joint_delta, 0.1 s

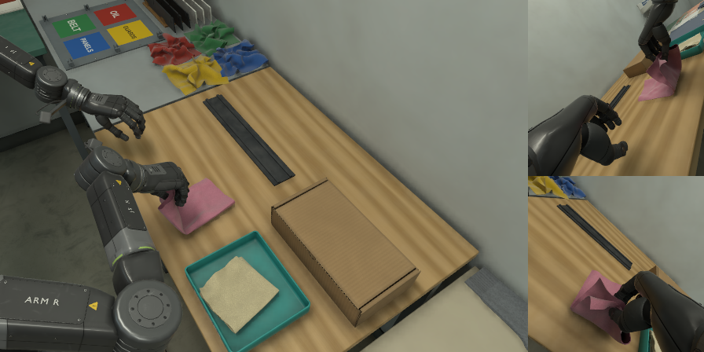R joints 62 30 -82 118 25 -87 78, 433 -43 96, 8 1 -100, 99 10 8, 0, tips 14 42 123, 19 56 126, 5 55 124, -12 49 122, -27 51 109. L joints 86 71 -120 120 -13 -12 90, 430 204 97, 32 -26 -91, -70 58 -41, 28, tips 15 -25 124, 21 -68 126, 4 -69 125, -13 -69 122, -28 -71 109. Torso joints 367. Base. Camera 298 -649 841, 36 55 -76, 84 -54 0

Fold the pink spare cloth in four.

R514490517467553505472500t504524488i501482492m500494497r500500500l500500500 Lt500501500i500500500m500500500r500499500l500499500 B500500500
